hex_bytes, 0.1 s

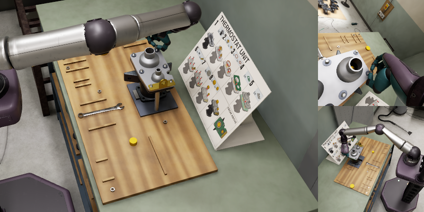R 47 1112 1257, 0 100 0, -76 0 65, 2, tips 18 35 106, 19 59 107, 7 45 62, -10 43 56, -22 41 51. Base. Camera 2104, 4 75 66, 100 -5 0

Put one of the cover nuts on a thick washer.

80080180E800800800FF1800800800800800800800800800800800800800800800800800800
